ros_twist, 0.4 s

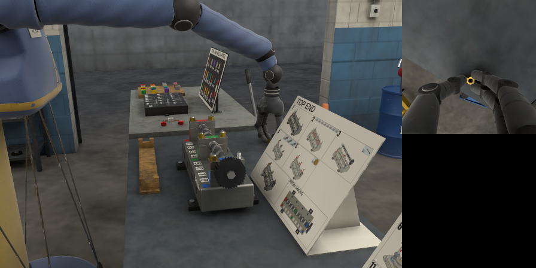R 996 40 22, 0 0 -100, -57 82 0, 7, tips 0 -16 176, 15 14 178, -15 14 178. Base. Camera 561 -1335 513, 10 94 -31, 99 -11 -2

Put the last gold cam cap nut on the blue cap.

twist: {linear: {x: 0.000, y: -0.002, z: 0.014}, angular: {x: 0.00, y: 0.00, z: 0.01}}
gripper: {position: 0.000}
thumb: {thumb_x: 0.000, thumb_y: 0.011, thumb_z: -0.004}
index: {index_x: 0.000, index_y: -0.009, index_z: -0.001}
middle: {middle_x: 0.000, middle_y: -0.010, middle_z: -0.002}
cmd_vel: {linear: {x: 0.000, y: 0.000}, angular: {z: 0.000}}
